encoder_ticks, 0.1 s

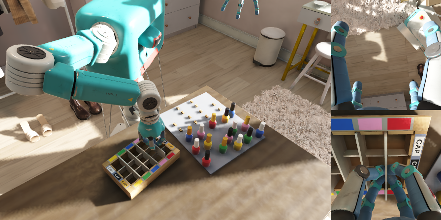R joints 63 110 -78 131 92 -63 17, 306 -449 60, 4 0 -100, 95 32 3, 1, tips 0 -7 122, 7 0 122, 0 7 122, -7 0 122. L joints 114 57 -82 87 -63 98 -35, 476 194 302, 0 0 -100, 0 -100 0, 126, tips 0 73 123, 73 0 123, 0 -73 123, -73 0 123. Torso joints 375. Base. Camera 518 -907 692, -25 69 -68, 94 33 -1
2768,3302,1158,3539,3100,1327,2243,1,0,-7,122,7,0,122,0,7,122,-7,0,122,3350,2697,1110,3039,1331,3161,1651,126,0,73,123,73,0,123,0,-73,123,-73,0,123,375,0,0,2048

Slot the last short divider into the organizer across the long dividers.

2752,3287,1149,3533,3078,1346,2252,0,0,14,107,-23,0,96,0,-24,94,24,0,94,3350,2696,1110,3038,1331,3162,1651,126,0,73,123,73,0,123,0,-73,123,-73,0,123,375,0,0,2048
